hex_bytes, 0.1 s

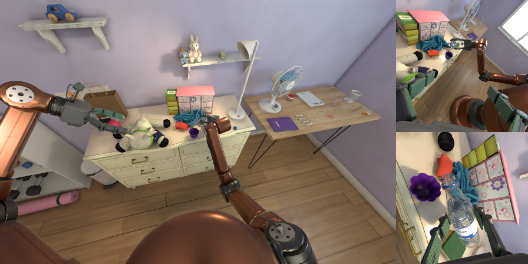R 51 680 658, -29 62 73, -10 -77 62, 59. L -308 405 377, 72 66 23, 51 -28 -81, 138. Camera 789, 0 77 63, 100 0 0

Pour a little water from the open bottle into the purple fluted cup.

800800800800800800A31800800800800800800000
